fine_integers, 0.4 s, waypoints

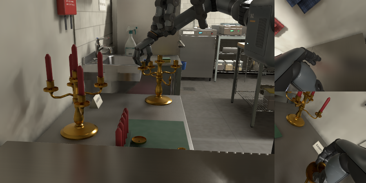R 585 -291 1028, -3 -1 -100, 93 38 -3, 20, tips 17 28 123, 25 64 124, 6 66 124, -13 42 57. L 461 490 1262, 0 0 -100, -82 -58 0, 96, tips 17 13 122, 29 -106 123, 6 -107 125, -18 -107 121. Base. Camera 511 1034 1280, 8 -95 -30, -100 -8 1
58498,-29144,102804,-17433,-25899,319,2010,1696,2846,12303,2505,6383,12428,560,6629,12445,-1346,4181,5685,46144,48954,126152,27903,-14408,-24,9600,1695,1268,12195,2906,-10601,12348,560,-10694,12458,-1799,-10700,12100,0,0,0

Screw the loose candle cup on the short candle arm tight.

58674,-29221,102759,-25297,-18314,296,510,1782,4267,11909,2404,5676,12218,560,5806,12145,-1327,4155,5746,46070,48994,126136,27905,-14409,-18,9600,1696,1264,12197,2906,-10598,12349,560,-10690,12459,-1799,-10701,12100,-1,-1,1
